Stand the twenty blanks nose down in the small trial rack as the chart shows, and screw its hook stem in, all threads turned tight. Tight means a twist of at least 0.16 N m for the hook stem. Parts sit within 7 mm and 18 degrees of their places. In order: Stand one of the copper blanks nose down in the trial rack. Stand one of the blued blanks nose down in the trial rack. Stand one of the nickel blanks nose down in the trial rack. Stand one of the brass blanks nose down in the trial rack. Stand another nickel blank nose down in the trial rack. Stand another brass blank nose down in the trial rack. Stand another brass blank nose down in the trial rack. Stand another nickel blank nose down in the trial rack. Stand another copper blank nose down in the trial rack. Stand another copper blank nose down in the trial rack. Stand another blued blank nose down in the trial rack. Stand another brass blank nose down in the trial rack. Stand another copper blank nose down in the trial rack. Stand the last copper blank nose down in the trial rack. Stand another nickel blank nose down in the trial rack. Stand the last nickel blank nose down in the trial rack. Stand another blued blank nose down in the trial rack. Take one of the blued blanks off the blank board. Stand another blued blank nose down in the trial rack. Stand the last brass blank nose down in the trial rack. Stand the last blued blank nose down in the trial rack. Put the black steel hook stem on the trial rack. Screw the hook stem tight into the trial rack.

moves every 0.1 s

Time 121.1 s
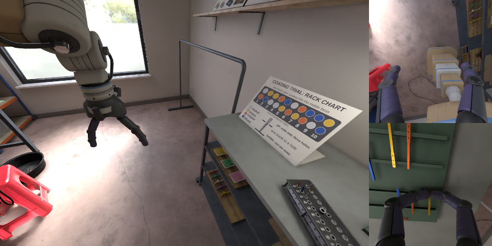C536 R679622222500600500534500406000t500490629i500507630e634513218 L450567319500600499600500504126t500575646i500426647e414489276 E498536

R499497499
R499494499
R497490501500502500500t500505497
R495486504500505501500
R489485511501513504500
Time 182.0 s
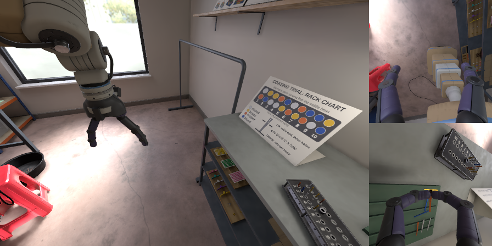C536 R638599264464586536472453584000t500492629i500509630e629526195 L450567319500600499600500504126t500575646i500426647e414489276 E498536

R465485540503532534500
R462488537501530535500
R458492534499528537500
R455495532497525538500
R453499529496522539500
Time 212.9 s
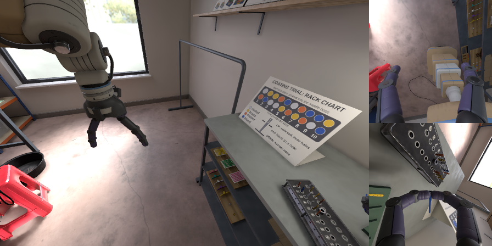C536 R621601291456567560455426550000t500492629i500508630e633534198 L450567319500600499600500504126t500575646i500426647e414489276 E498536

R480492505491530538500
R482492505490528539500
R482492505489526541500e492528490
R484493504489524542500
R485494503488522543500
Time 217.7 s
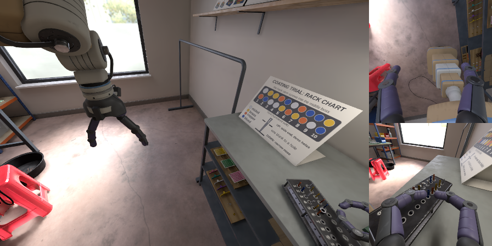C536 R611606292444529578581497559013t500485630i500515631e625560190 L450566319500600499600500504126t500575646i500426647e414489276 E498536

R540484471490495480500
R546486468488494477500
R551489466486492476500
R552492465485491475500
R552496464485490475500
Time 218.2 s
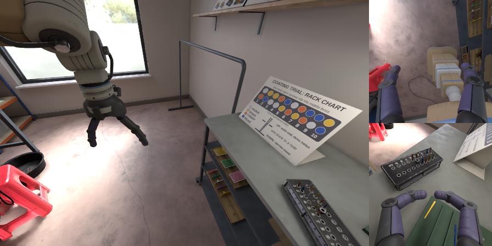C536 R637601275455566561568480571013t500485630i500515631e629532193 L450566319500600499600500504126t500575646i500426647e414489276 E498536

R553500464484489476500
R552504465483489478500
R552508465482488478500
R550511465482487480500
R550515465481487480500
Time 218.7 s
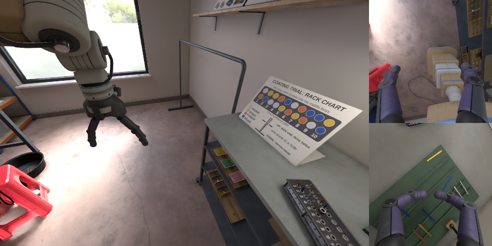C536 R665605256478593529542482589013t500485630i500515631e633516210 L450566319500600500600500504126t500575646i500426647e414489276 E498536

R548518467482488482500
R541518471484489485500
R533517475486491487500
R521513484491494491500
R511508491495497495500
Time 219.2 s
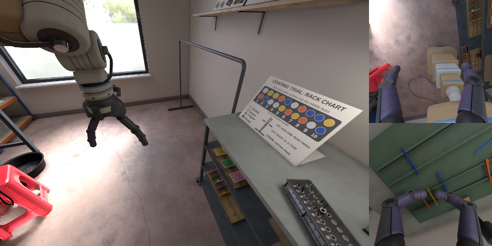C536 R685615243498600502522498597013t500485630i500515631e637519224 L449566319500600500600500504126t500575646i500426647e414489276 E498536

R504503495
R501500497
hold
hold
R500502500499499499500
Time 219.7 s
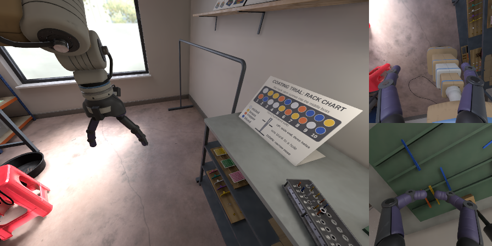C536 R687616242500600500521500598013t500485630i500515631e637520224 L449566319500600499600500504126t500575646i500426647e414489276 E498536

R500506500
R499510500
R499511500
R499509499
R499505499
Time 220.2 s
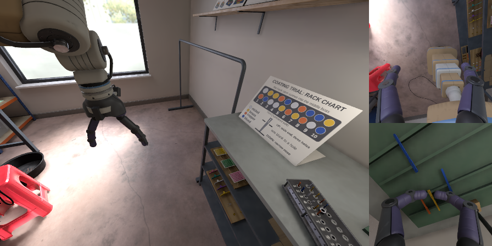C536 R687622242500600499521501598013t500485630i500514631e638523226 L449566319500600499600500504126t500575646i500426647e414489276 E498536

R499501499
hold
hold
Rt500505501i500496501
hold
Ri500495500
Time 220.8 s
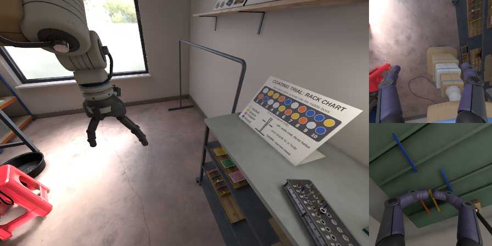C536 R687622242500600499521500598005t500490630i500511630e638523226 L450566319500600499600500504126t500575646i500426647e414489276 E498536

Rt500503500i500495500
R499500499t500503500i500495500
Rt500503500i500495500
Rt500499500i500499500
Rt500501498i500496497
Rt500502498
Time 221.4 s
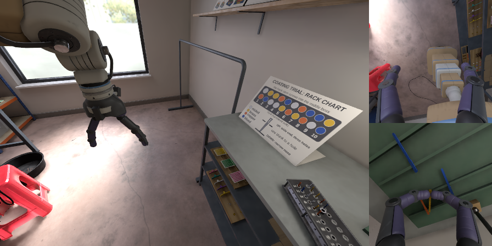C536 R687622242500600500521500598000t500491630i500507630e638524226 L450566319500600499600500504126t500575646i500426647e414489276 E498536

R499498499i500495498
R498494499t500504499i500495498
R497489499501500500500t500504498i500494497
R494484501502501501500t500505497i500493496
R486481505504502504500
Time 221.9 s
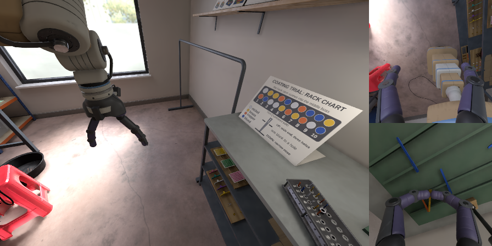C536 R686618242500600501521499598000t500491630i500507630e637521224 L449566319500600499600500504126t500575646i500426647e414489276 E498536

R478479510507504507500
R468476515510506511500
R458474519513508514500
R452474522514509517500
R450475523514509519500
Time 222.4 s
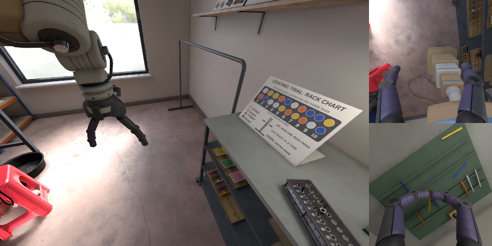C536 R668606252481596520534487593000t500491630i500507630e633514213 L449566319500600499600500504126t500575646i500426647e414489276 E498536

R449478524514509520500
R447480525515509521500
R447483525514509521500
R446486525513508522500
R445489526513507523500
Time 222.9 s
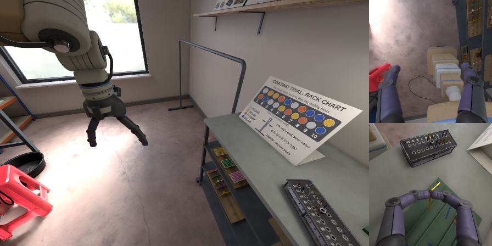C536 R640597266455576547554482582000t500491630i500507630e629522197 L450566319500600499600500504126t500575646i500426647e414489276 E498536

R444492527513507524500
R446495526513506524500
R445498526513506524500
R446502526512505524500
R450504524510504522500
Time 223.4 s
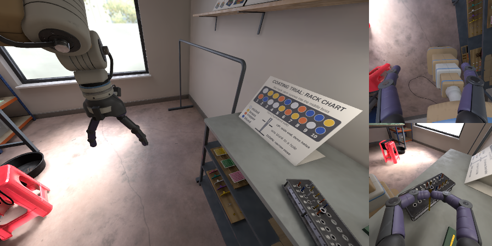C536 R611595281436540566569492572000t500491630i500507630e625547186 L450566319500600499600500504126t500575646i500426647e414489276 E498536

R461507520508502517500
R471509515505502512500
R482508509503501507500
R491506504
R497503501i500492495
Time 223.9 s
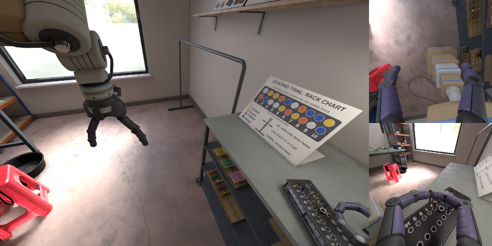C536 R597599288432521570572500570000t500491630i500507630e623560188 L450566319500600499600500504126t500575646i500426647e415489276 E498536

R498501500
hold
hold
hold
R499500500498500498500
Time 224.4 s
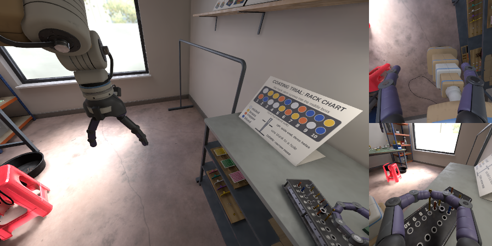C536 R597599288432522570572500570000t500491630i500507630e623560188 L450566319500600499600500504126t500575646i500426647e415489276 E498536

R498502501496501496500
R498505501496501496500
R499507500
R500507499499500499500
R500506499
